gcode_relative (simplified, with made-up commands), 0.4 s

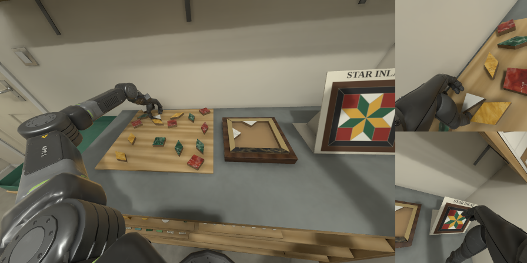R 600 -116 1229, 0 0 -100, 100 0 0, 96, tips 15 -12 123, 21 106 124, 4 106 125, -13 107 122, -28 104 102. L 499 661 865, 0 0 -100, -98 -17 0, 53, tips 15 -13 124, 23 -80 125, 6 -81 125, -10 -40 66, -22 -39 59. Base. Head 36 35. Camera 135 55 1290, 58 48 -66, 58 -81 -8

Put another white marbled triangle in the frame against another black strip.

T2 G91 G1 X-3.7 Y-14.7 Z0.1
